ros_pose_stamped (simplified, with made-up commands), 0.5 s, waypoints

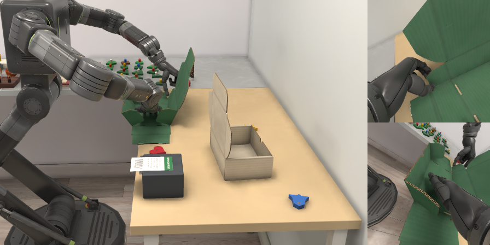R 366 -100 785, -9 7 -99, 8 99 6, 29, tips 56 104 75, 27 142 99, 4 154 102, -17 145 97, -40 123 85. L 476 164 830, -7 -30 -95, -100 2 6, 20, tips 15 -29 124, 24 -65 125, 6 -65 125, -10 -40 66, -21 -39 60. Base. Camera 429 -1575 1455, 5 91 -40, 100 -5 1
right_pose: {position: {x: 0.3658, y: -0.0997, z: 0.7854}, orientation: {x: -0.040, y: -0.998, z: -0.032, w: 0.048}}
right_gripper: {position: 0.0293}
right_thumb: {thumb_x: 0.0559, thumb_y: 0.1036, thumb_z: 0.0746}
right_index: {index_x: 0.0267, index_y: 0.1421, index_z: 0.0990}
right_middle: {middle_x: 0.0042, middle_y: 0.1537, middle_z: 0.1016}
right_ring: {ring_x: -0.0173, ring_y: 0.1450, ring_z: 0.0973}
right_little: {little_x: -0.0400, little_y: 0.1231, little_z: 0.0847}
left_pose: {position: {x: 0.4756, y: 0.1637, z: 0.8298}, orientation: {x: 0.695, y: -0.702, z: 0.083, w: 0.129}}
left_gripper: {position: 0.0204}
left_thumb: {thumb_x: 0.0154, thumb_y: -0.0295, thumb_z: 0.1243}
left_index: {index_x: 0.0238, index_y: -0.0647, index_z: 0.1251}
left_middle: {middle_x: 0.0058, middle_y: -0.0650, middle_z: 0.1254}
left_ring: {ring_x: -0.0099, ring_y: -0.0400, ring_z: 0.0659}
left_little: {little_x: -0.0212, little_y: -0.0393, little_z: 0.0597}
base: {forward: 0.0000, left: 0.0000, turn_left: 0.000}

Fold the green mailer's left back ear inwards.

right_pose: {position: {x: 0.3641, y: -0.1005, z: 0.7821}, orientation: {x: -0.036, y: -0.998, z: -0.022, w: 0.051}}
right_gripper: {position: 0.0265}
right_thumb: {thumb_x: 0.0559, thumb_y: 0.1042, thumb_z: 0.0749}
right_index: {index_x: 0.0264, index_y: 0.1441, index_z: 0.0961}
right_middle: {middle_x: 0.0065, middle_y: 0.1481, middle_z: 0.1079}
right_ring: {ring_x: -0.0174, ring_y: 0.1451, ring_z: 0.0967}
right_little: {little_x: -0.0400, little_y: 0.1226, little_z: 0.0856}
left_pose: {position: {x: 0.4755, y: 0.1576, z: 0.8286}, orientation: {x: 0.703, y: -0.694, z: 0.081, w: 0.131}}
left_gripper: {position: 0.0207}
left_thumb: {thumb_x: 0.0155, thumb_y: -0.0292, thumb_z: 0.1243}
left_index: {index_x: 0.0238, index_y: -0.0648, index_z: 0.1250}
left_middle: {middle_x: 0.0058, middle_y: -0.0652, middle_z: 0.1255}
left_ring: {ring_x: -0.0100, ring_y: -0.0400, ring_z: 0.0660}
left_little: {little_x: -0.0209, little_y: -0.0394, little_z: 0.0598}
base: {forward: 0.0000, left: 0.0001, turn_left: 0.000}
